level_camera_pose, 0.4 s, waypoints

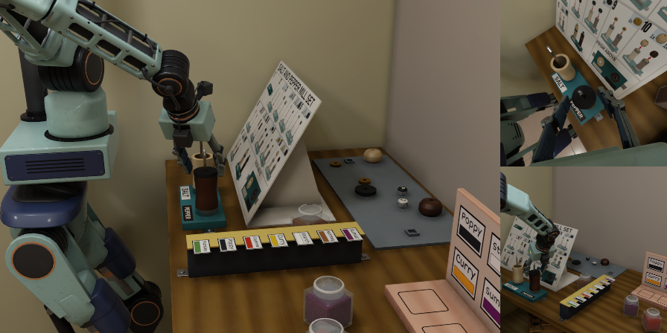R -107 464 1199, 14 84 52, 97 -1 -24, 64. Base. Camera 599, 0 36 93, 100 1 0
R473616550514584552597499476064 B500500500

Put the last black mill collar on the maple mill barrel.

R476597551514585550597499475067
